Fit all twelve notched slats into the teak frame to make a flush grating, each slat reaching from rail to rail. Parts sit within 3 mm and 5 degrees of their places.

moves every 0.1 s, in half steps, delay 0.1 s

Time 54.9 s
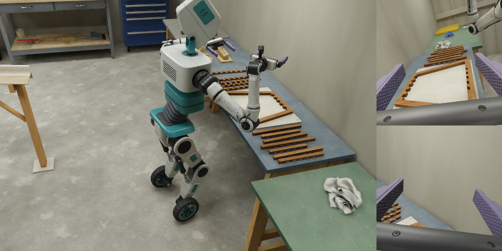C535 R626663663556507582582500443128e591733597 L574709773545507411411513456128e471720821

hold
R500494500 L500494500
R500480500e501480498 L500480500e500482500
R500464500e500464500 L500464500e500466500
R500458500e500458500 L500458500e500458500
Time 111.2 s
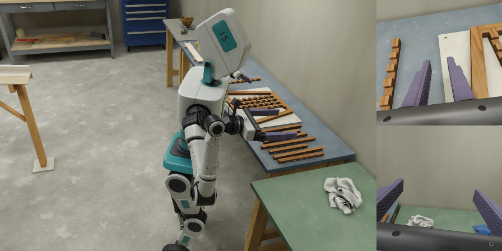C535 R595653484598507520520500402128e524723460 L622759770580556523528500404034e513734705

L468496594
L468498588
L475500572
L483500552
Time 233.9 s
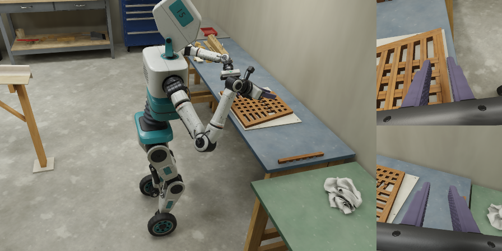C535 R613690592580544540545501411034e529724540 L587748694523558422404500472029e504709780

R563580483492512514500 L500500500
R563580483493510512500e508508509
R565578484497508510500
R567578485497508510500
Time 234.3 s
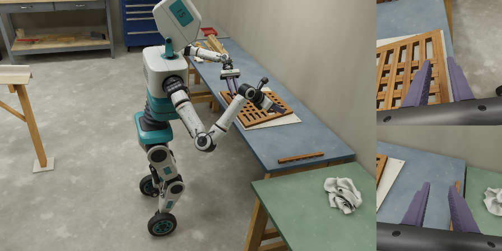C535 R628708588577555531537500407034e530724540 L586748694523558422404500472029e504709780

R565578484496508509500
R565576484498506506500
R565576484498506506500
R564578486498506506500
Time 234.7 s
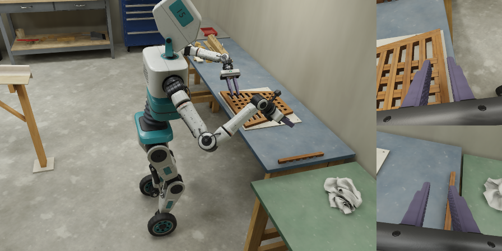C535 R642726584575561526533500405034e533726544 L586748694523558422404500472029e504709780

R564576486499504504500
R564576486498504503500e528522539
R564578486499504502500
R561576489500504503500
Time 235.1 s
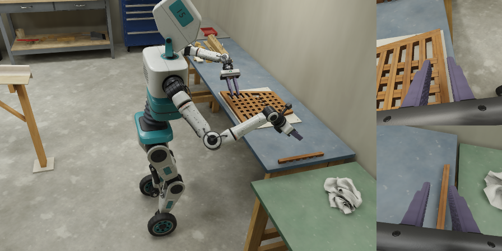C535 R657744581573565523530500405034e539730551 L586748694523558422404500472029e504709780

R550562490
R535546494
R520524497
hold
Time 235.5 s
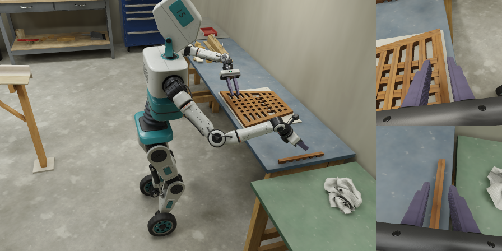C535 R666757579572566522528500404034e545732559 L586748694523558422404500472029e504709780

R500498500498502499500
hold
hold
R519520505
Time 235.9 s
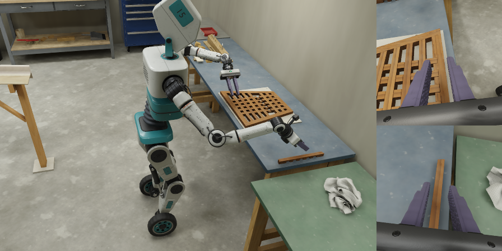C535 R666757579573566521528500404034e545732559 L586748694523558422404500472029e504709780

R534542508502500501500
R530552510
R518548506
R507540500
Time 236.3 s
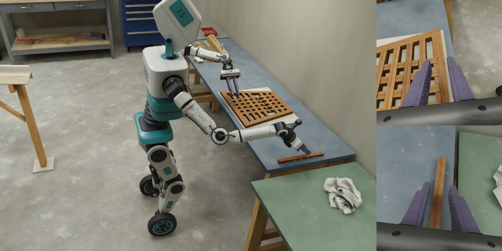C535 R672766581572566521528501404034e549732564 L587748694523558422404500472029e504709780

R503532500
R500524500
R500514500
hold
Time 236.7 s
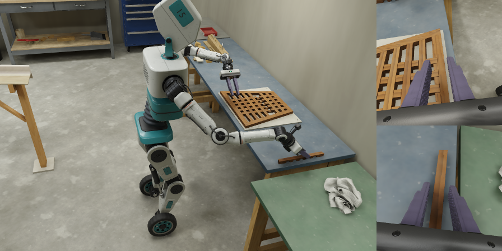C535 R673772581572566521528500404034e549733566 L586748694523558422404500472029e504709780

hold
R499500502500500500466
hold
hold
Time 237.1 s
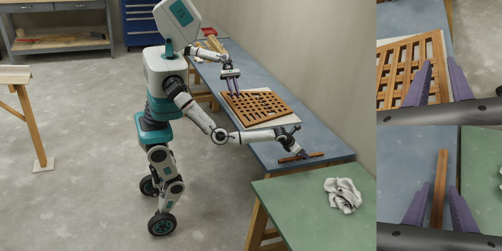C535 R673773581572566521528500404031e549734566 L586748694523558422404500472029e504709780

hold
hold
hold
R501484498
R498464499
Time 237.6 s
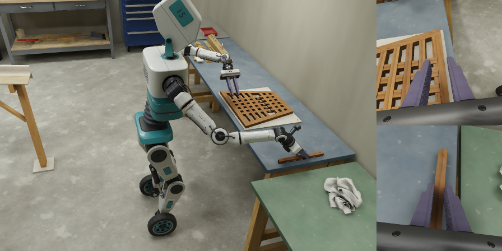C535 R673772581572566521528500404019e549734566 L586748694523558422404500472029e504709780

R488446503
R474436505e484500478
R458432508
R449430511
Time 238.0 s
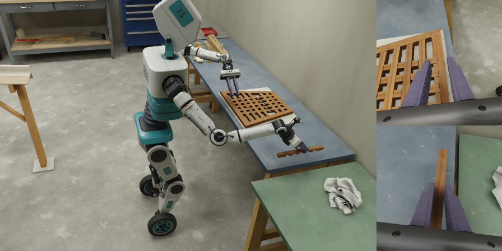C535 R669760581572566521527500404019e547733563 L586748694523558422404500472029e504709780

R443430515
R441432515
R439432517
R439432517
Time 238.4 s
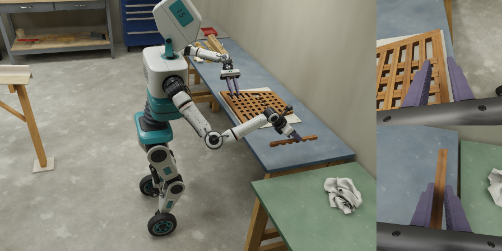C535 R656744584573566520527500404019e541732554 L586748694523558421404500472029e504709780

R441432518
R440432519e489486481
R437434520500500500500
R440438519
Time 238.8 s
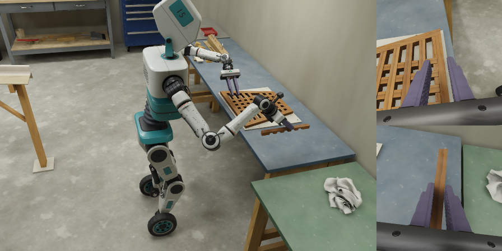C535 R642729588573565521527500404019e537728548 L586748694523558421404500472029e504709780

R451448515
R463460512502500501500
R480478507
hold
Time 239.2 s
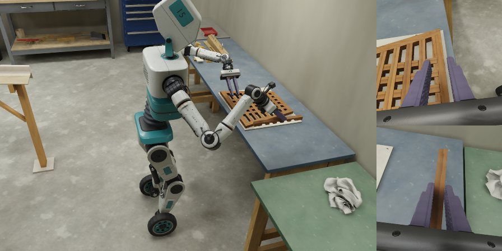C535 R632719591573565520527500404019e536724545 L586748694523558422404500472029e504709780

hold
hold
hold
B500500504
B500500510
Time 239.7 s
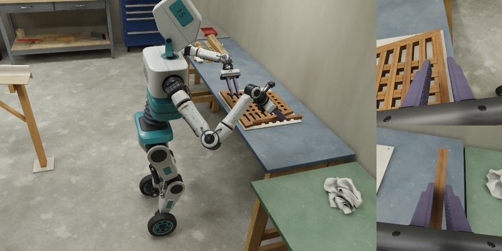C535 R632719591573566520527500404019e537724545 L586748694523558422404500472029e504709780

B500500516
B500500523
R502500501 B500500530
R500500503 L499500502 B500500536
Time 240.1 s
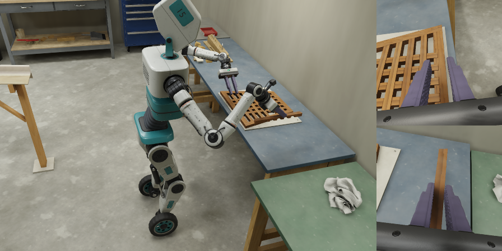C535 R635719599572566524531500405019e542724549 L584748700527558423405500467029e498709782

B500500542
B500500547
B500500553
R502498501 B500500558
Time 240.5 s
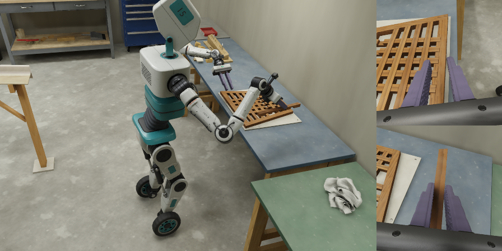C535 R641719622568566533543500410019e555724560 L578748715536558427410500456029e481709785

R500498503 L499500502 B500500563
R499500502 B500500567
B500500570
B500500573
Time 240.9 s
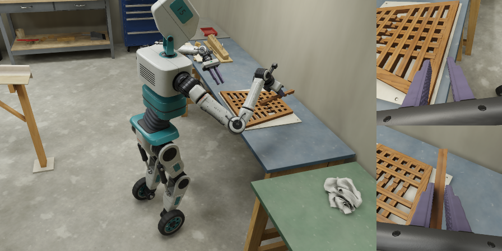C535 R644719657560566545560500420019e572724579 L564748736550558435421500439029e456709786

B500500576
B500500579
R499498502 B500500580
B500500581
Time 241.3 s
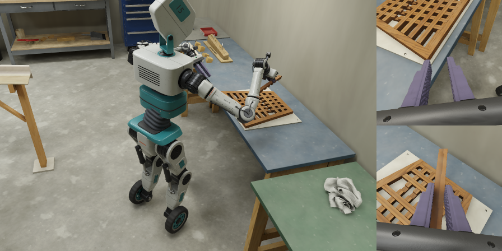C535 R639719699548566558577500436019e587724607 L543748757564558449437500422029e425709780

R500500500 B500500582
B500500582
B500500581
B500500579
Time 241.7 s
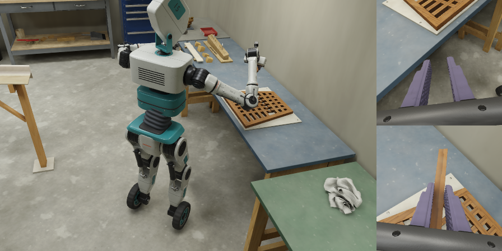C535 R622719742532566568591500458019e596724640 L514748773575558467459500409029e395709766

B500500578
B500500576
B500500573
B500500570
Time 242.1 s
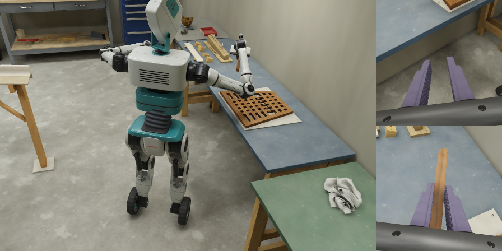C535 R597719778514566574598500481019e596724672 L485748782580558486483500402029e371709745

B500500566
B500500561
R501500498 B500500557
B500500552
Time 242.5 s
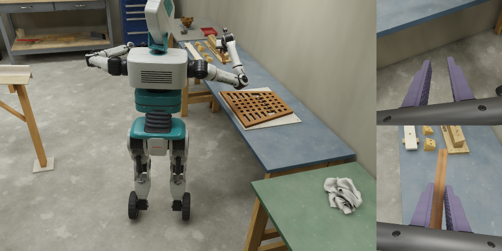C535 R569719802498566575600500502019e590724699 L458748783582558503503500400029e354709724

R501498498 B500500546
B500500541
L502500501 B500500535
B500500528
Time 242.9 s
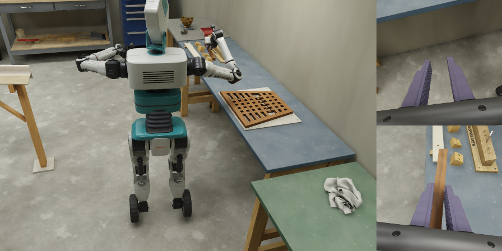C535 R546719816487566574599500517019e582724716 L439748780580558515518500402029e345709707

R503500500 B500500522
B500500515
R503500500 L503500500 B500500508
B501500503
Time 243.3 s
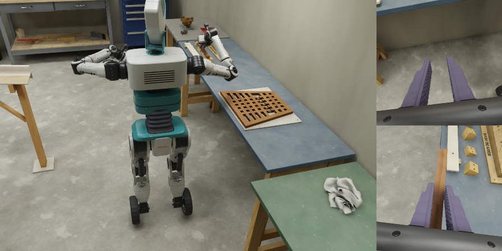C535 R534719821482566573597500524019e578724724 L431748778579558521525500403029e342709698

R501500498 B507500500
B516500499
B525500500
L498502503498500499500 B534500500
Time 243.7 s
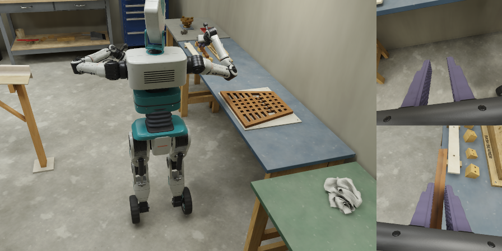C535 R533718824481565573597500524019e577724728 L430748781579558521526500403029e341709701

B542500500
B549500500
B554500500
B559500499
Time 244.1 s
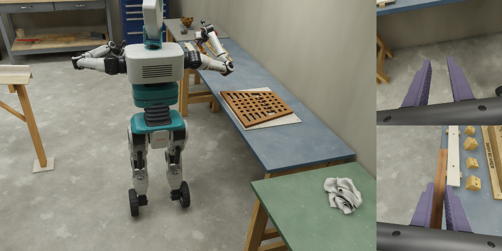C535 R529719842481565573597500524019e573724745 L425748799579557521526500403029e337709718

B563500499
B566500499
B567500500
B567500500
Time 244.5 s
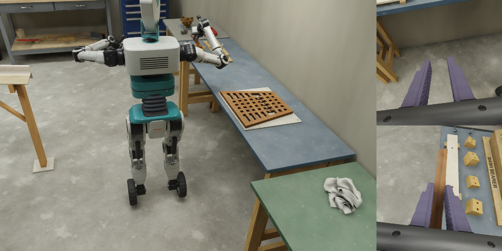C535 R523719869482566573597500524019e566724772 L419748826579557520525499403029e330709746

B565500499
B563500499
B560500499
B555500500
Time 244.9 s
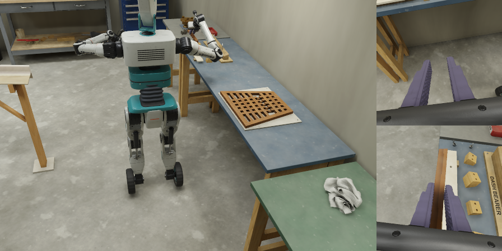C535 R516719897482566573597500524019e559724801 L412748855579557520525499403029e323709775

B548500500
B541500500
B534500499
B526500499
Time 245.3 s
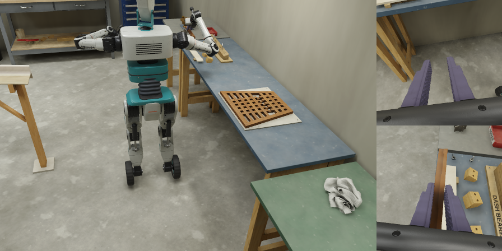C535 R510719919482566573597500524019e554724822 L407748877579557520525499403029e318709796

B517500500
B508500500
B504500496
B508500487
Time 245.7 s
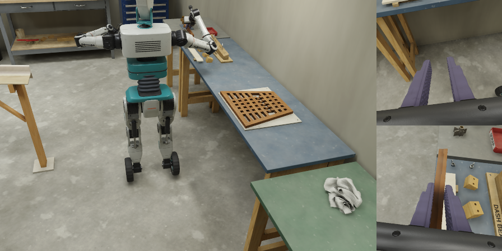C535 R509719927482566573597500524019e552724830 L405748885579557520525499403029e316709805

B517499476
R502504504 L502502504 B525499464
B532499454
R503500500 B538498445
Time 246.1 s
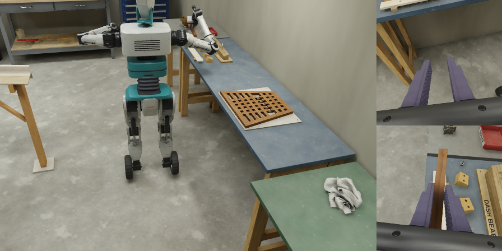C535 R519719928487565574599500517019e555724828 L412748893581557515518499402029e318709820

L502502501 B543497437
B546497431
R503502500 B549497428
B551497426
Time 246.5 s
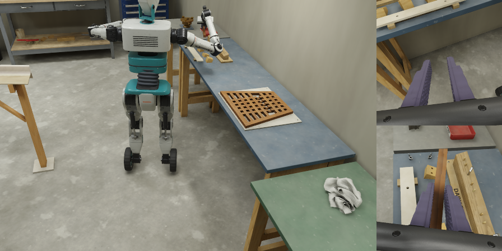C535 R547719928501565576600500498019e563724823 L436748915582557499499499400029e329710860

B551497425
B549496426
L501498498 B547496430
B543497435
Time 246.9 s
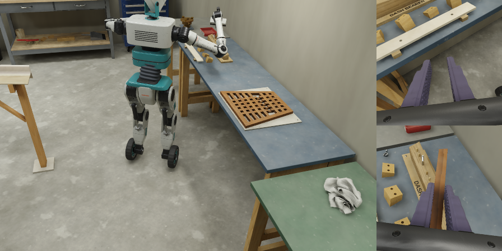C535 R579719921519566573597500475019e571724815 L468748934579557480476499403029e352710906

B539498442
B534499450
B527499460
R497498500 L497500500 B519499471
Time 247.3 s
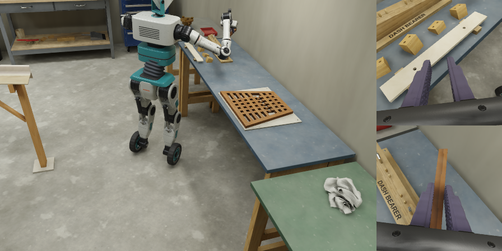C535 R604719910532566568591500458019e576724808 L497748943574557465458499409029e377709937

R497498500 B512500482
R497498500 B505500492
R498498503 L497498500
hold
